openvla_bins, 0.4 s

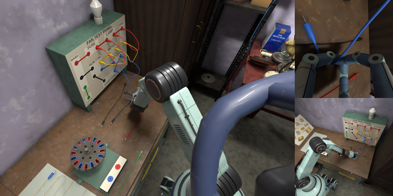R -50 -18 1075, -3 -19 98, 83 -56 -8, 0, tips 0 -8 133, 6 4 133, -6 3 134. Base. Camera 852, 5 -63 -77

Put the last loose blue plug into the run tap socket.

134 126 134 128 130 130 1 128 128 128 128 128 128 128 128 128 128 128 128
